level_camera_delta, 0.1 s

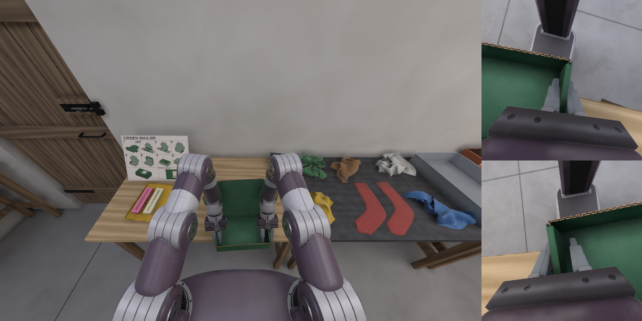R 128 815 309, 3 88 -47, -100 0 -5, 32. L -112 809 296, 4 88 -47, -100 1 -7, 13. Base. Camera 846, 0 69 73, 100 0 0

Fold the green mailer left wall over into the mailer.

R500501499499500500500 L499507499499500501498 B500500500
